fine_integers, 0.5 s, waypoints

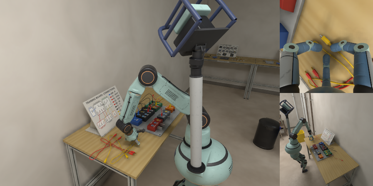R 369 62 854, 3 -57 -82, -5 82 -57, 22, tips 0 -19 132, 16 9 133, -17 10 132. Base. Camera -204 926 1661, 48 -78 -39, -85 -53 0
36889,6151,85434,-901,29833,-9329,2211,0,-1919,13248,1647,916,13265,-1657,957,13203,0,0,0

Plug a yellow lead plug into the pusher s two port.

36644,3884,83034,-670,29950,-9299,2220,0,-1897,13190,1631,906,13226,-1683,966,13219,-2,-2,1
